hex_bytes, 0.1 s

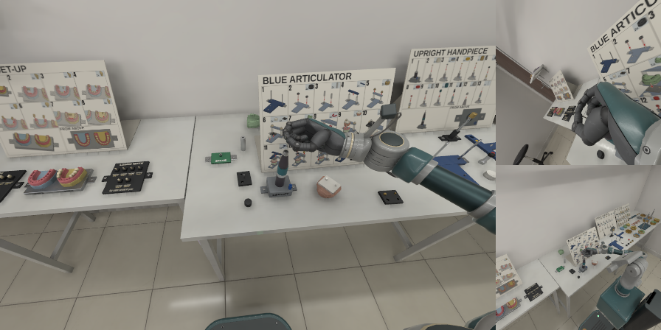R 84 312 349, -95 9 -31, -31 0 95, 0, tips 17 39 106, 20 51 108, 6 45 64, -10 42 57, -21 41 52. Base. Head -6 49. Camera 520, 0 75 66, 100 0 0

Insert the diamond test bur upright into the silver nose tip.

7D87FB808800800800FFF80D809801800800800800800800800800800800800800800800800800800
